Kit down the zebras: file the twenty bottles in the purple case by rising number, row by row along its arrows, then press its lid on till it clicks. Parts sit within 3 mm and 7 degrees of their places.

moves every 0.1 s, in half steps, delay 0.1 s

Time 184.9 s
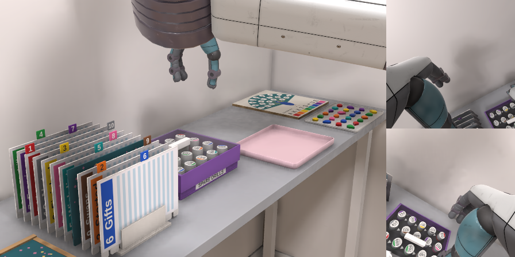C519 R501574554499600501422499563074t521510653i530605655m505605654e631529579 L478500519500600500581500442119t522514652i530370654m506370654e495511409

done
